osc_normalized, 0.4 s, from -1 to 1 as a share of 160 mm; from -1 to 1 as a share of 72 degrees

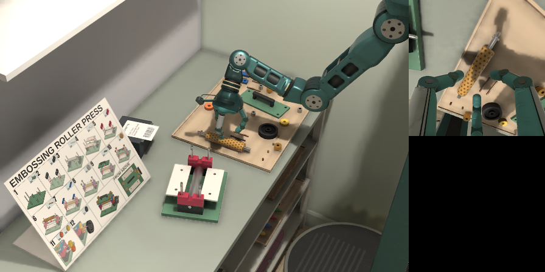R 500 151 72, 0 0 -100, 4 -100 0, 58, tips 0 -37 153, 32 19 153, -32 18 153. Base. Camera -173 1475 1303, 38 -66 -65, -86 -50 1

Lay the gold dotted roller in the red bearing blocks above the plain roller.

[0.002, 0.001, -0.225, 0.000, 0.000, 0.000, 0.22, 0.000, 0.000, 0.000, 0.000, 0.000, 0.000, 0.000, 0.000, 0.000, 0.000, 0.000, 0.000]
